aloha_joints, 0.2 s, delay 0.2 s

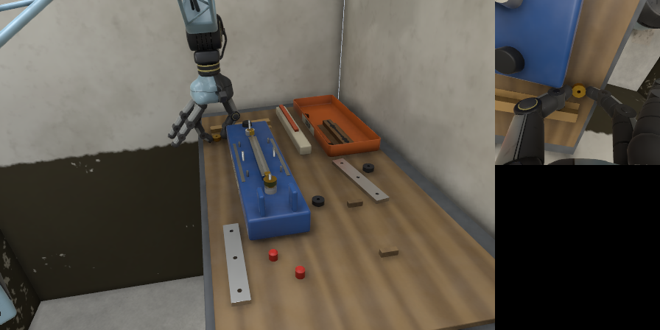R joints 6 55 39 91 -42 50 -108, 743 249 36, 0 0 -100, -92 39 0, 22, tips 0 -21 176, 30 125 157, 0 24 178, -30 124 157. Torso joints 498. Camera 196 -490 455, 57 65 -50, 72 -69 -7
[0.105, 0.956, 0.683, 1.589, -0.727, 0.873, -1.881, 0.15, 0.000, -0.021, 0.176, 0.030, 0.125, 0.157, 0.000, 0.024, 0.178, -0.030, 0.124, 0.157, 0.498]

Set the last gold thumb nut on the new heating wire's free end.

[0.110, 0.940, 0.691, 1.593, -0.719, 0.885, -1.886, 0.03, 0.000, -0.012, 0.173, 0.030, 0.112, 0.167, 0.000, 0.007, 0.173, -0.030, 0.112, 0.167, 0.498]
